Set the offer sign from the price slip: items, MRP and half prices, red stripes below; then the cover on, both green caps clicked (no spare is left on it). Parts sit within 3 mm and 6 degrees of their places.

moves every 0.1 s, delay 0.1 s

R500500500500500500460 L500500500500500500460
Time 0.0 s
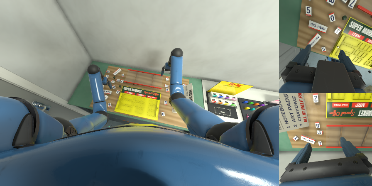C564 R566671380500600500400500502094e561632303 L427681353500600500600500498094e443647278

R502500495500496499500 L500499501501504501500
R504501488500490497500 L501497503502509502500
R509503475499478494500 L503495507502519504500
R515505462499466490500 L504492512501531506500
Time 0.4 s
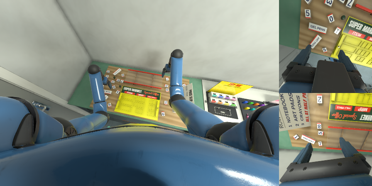C564 R568672374505600500401505484074e561636298 L427680354497600502598504482077e444647278

R519507451498457486500 L505490515501539508500
R521509445495451484500 L506490516501543510500
R522511444489451485500 L506490516499545512500
R522513445484454485500 L506490517498546513500
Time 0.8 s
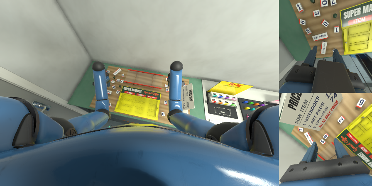C564 R577676352525597503438518424054e559647276 L430676362485599508567516427054e446645282

R519513452482460487500 L506491518496546513500
R515513461483468490500 L506493518495545514500
R510510473487478493500 L505495518494543515500
R506506483492486495500 L505496517493541515500
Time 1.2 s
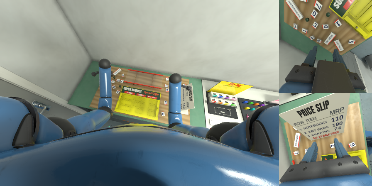C564 R584681335540592497484504401054e558651260 L432673370472595515501516401054e450644285

R503503491495493498500 L505497514492535513500
R502501496498498499500 L504498511493528511500
L503499508495520508500
L502499505497513505500
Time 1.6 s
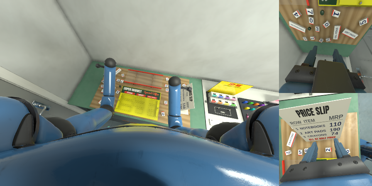C564 R585682332542591496491500400054e558651258 L434672375464591519457502410054e452643287

L501499503499507503500
hold
hold
hold
R500502500 L500503499
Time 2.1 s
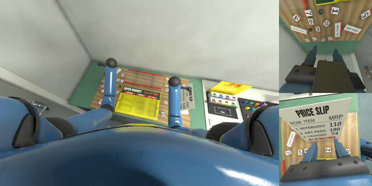C564 R585682332542591496491500400054e558651258 L434672376463590521451500413054e452643287

R500509500e500509500 L500509500e500509500
R500517500e500518500 L500517500e500518501
R500523500e500522499 L500523500e500522500
R500525500e500521499 L500526500e500521499
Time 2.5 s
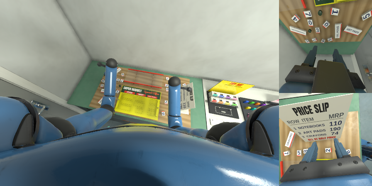C564 R585682332542591496491500400054e558652258 L434672375463591521452500413054e452645287

R499523500e500520499 L500523500e500520500
R499519500e500520500 L500518500e500520500
R500516500e500520501 L500515500e500519501
R501511500e500517502 L500510500e500517502
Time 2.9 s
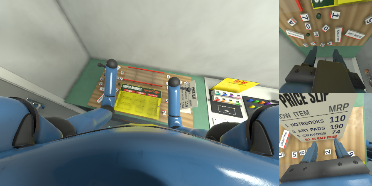C564 R585683332542591496491500400054e558652258 L434673375463591521452500413054e452644287

hold
hold
R499499499 L500500499
hold
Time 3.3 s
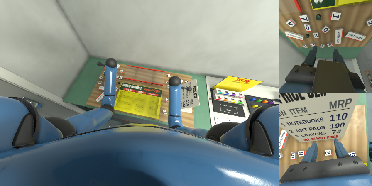C564 R585682332542591496491500400054e558651258 L434671376463590521452500413054e452643287

R500500499
L498502498500498499500
L495505493501492496500
L488511485503483491500
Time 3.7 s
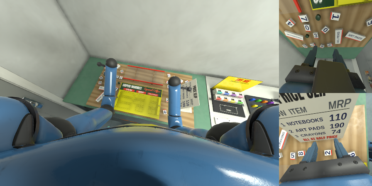C564 R585682332542591496491500400054e558651258 L434672375464591520454501411054e451644287

L480518476506471486500
L473524467506461483500
L470529462505455482500
L469531461503453482500
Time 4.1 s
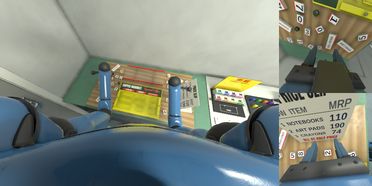C564 R585682332542591496491500400054e558651258 L424681363477596513503514401054e446647277

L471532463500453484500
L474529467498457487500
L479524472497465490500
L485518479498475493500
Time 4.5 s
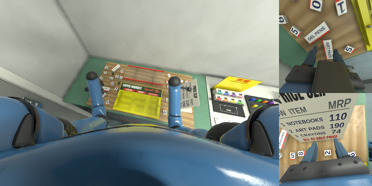C564 R585682332542591496491500400054e558651258 L412695347494600503567506426054e442649271

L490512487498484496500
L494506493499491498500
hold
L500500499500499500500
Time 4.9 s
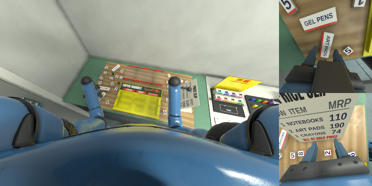C564 R585682332542591496491500400054e558651258 L408699342500600500581500442054e441649269

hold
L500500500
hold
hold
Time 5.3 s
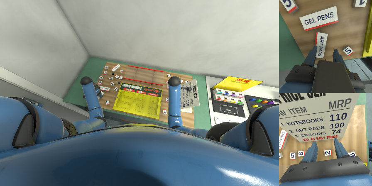C564 R585682332542591496491500400054e558651258 L408699342500600500582500442054e441649269

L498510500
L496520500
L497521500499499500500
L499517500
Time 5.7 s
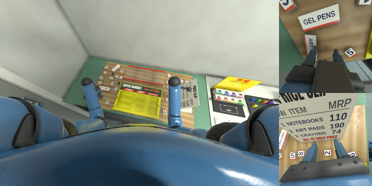C564 R585682332542591496491500400054e558651258 L407705342500600500582500442054e440649270

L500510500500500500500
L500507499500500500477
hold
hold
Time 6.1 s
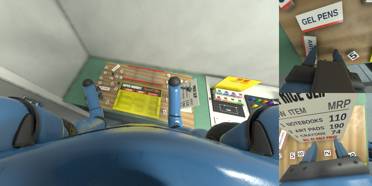C564 R584682333542591496491500400054e557651259 L406707343499600501582502443054e440649270

hold
hold
hold
R500500502 L502507497
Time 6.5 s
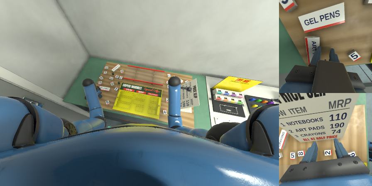C564 R584682332542591496491500400054e558651258 L406706343498600501582502443030e440649270

R498501507502505501500 L501501498
R496502515506512503500 L500493499499499498500
R495505527510523505500 L505482499500494498500
R496509537514534508500 L515476498500487499500
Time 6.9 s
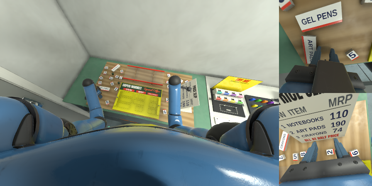C564 R584683337539592496477506403054e559650264 L408704342500600500583500445030e441649269

R496512544515541509500 L530481496500476500500
R495514547515544510500 L541490495500465500500
R495515547513545510500 L547496494499458500500
R494516546511544510500 L549499494500456500500
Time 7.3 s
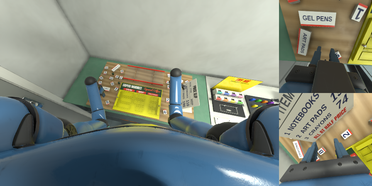C564 R581689356524597497423517438054e561645282 L421698341499600500599501484030e445651264

R494516544509542510500 L549501493500455499500
R494515542507541510500 L549501493500455499500
R495513536505536509500 L549500493500456499500
R496511529504529507500 L549500493500456499500
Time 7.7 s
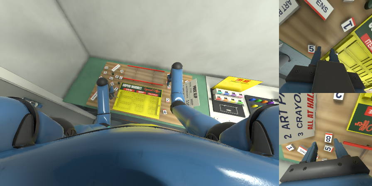C564 R579696375508600498400508498054e565635299 L443698338499600500587501550030e450651259

R498508522503522505500 L548500494500457500500
R499505515502515504500 L544502494500461500500
R499502508501508502500 L536505495500467499500
R499501503 L527508496500475499500
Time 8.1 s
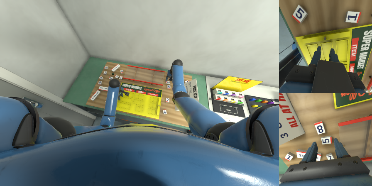C564 R578699384500600500404500528054e566629306 L463698335499600500542501591030e451652257

L518509497500483499500
L510509499501491499500
L504506500
L501502500
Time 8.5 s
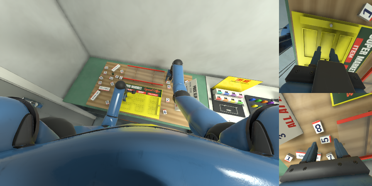C564 R578699384500600500404500528054e566629306 L470702335500600500521500598030e452652257

L500500500500500500500
hold
L500500500
L500499500
L500497500
L497494501500502500500
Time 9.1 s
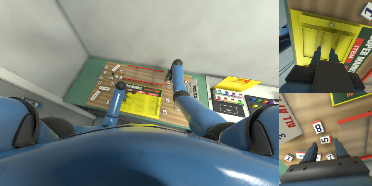C564 R578699384500600500404500528054e566629306 L470702335500600500521500598030e452652257

L491493503500506500500
L480494508500514500524
L465496514500523500500
L454498518500530500500
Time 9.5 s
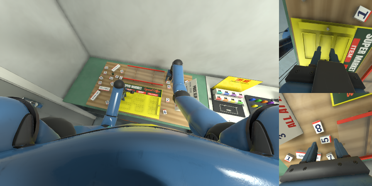C564 R578699384500600500404500528054e566629306 L463699337500600500536500593030e451651260

L448499521500535500500
L446500522500537500500
L445500522500538501500
L444500522500538501500
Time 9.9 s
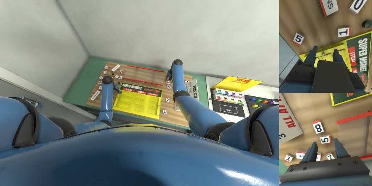C564 R578699384500600500404500528054e567629306 L441699346501600500579499562054e447650269

L444499523500537501500
L444499523501537501500
L445499522501538501500
L446499522500537501500
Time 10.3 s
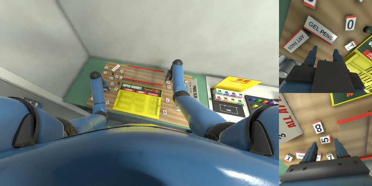C564 R578699384500600500404500528054e566629306 L419699355501600500599500516054e441646278

L448499521500535500500
L453499519500532500500
L462499516500526501500
L472499512501519501500
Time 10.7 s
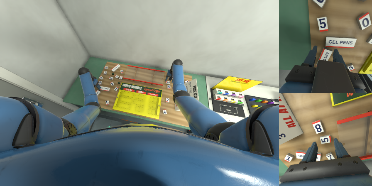C564 R578699384500600500404500528054e567629306 L394699364501600499591499459054e428636294

L482499507501512501500
L490499504500507501500
hold
hold
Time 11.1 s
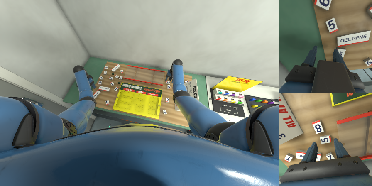C564 R578699384500600500404500528054e566629306 L387699367500600499583500445054e424633297

hold
B498498501
B493490506
B486480513
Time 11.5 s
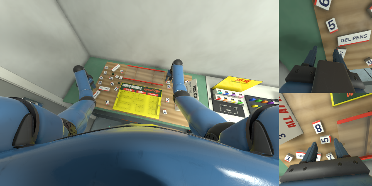C564 R578699384500600500404500528054e568629305 L388699367500600499583500445054e426633295

L502497498501500500500 B480472518
B477469519
B479471517
B484478513
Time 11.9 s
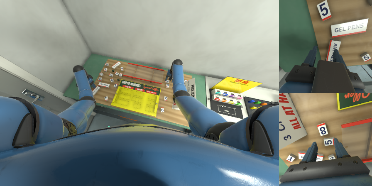C564 R577699384500600500404500528054e567629306 L387699368500600500583500445054e425634296

L498503502 B492489507
hold
hold
R497500502
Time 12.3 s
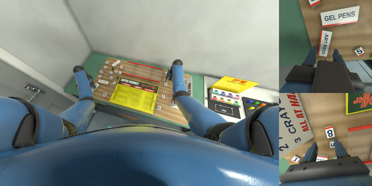C564 R578699384500600500404500528054e566629306 L387699368500600500583500445054e424634297

hold
hold
hold
hold
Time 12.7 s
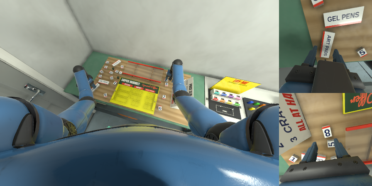C564 R577699384500600500404500528054e566629306 L387699368500600500583500445054e424634297

hold
hold
L499511501500499500500
L500519500500498500500
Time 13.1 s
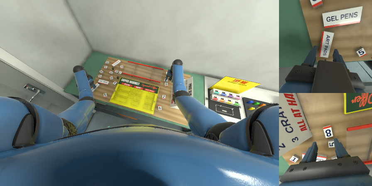C564 R578699384500600500404500528054e567629305 L387700367500600500584500445054e425633297

L501519500
L500516500
L500510500
L500504500500500500476
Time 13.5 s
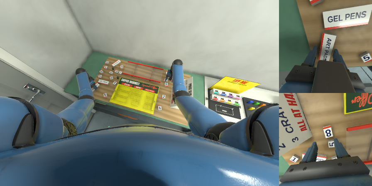C564 R578699384500600500404500528054e566629306 L387708368500600500584500446054e423632299

hold
hold
hold
hold
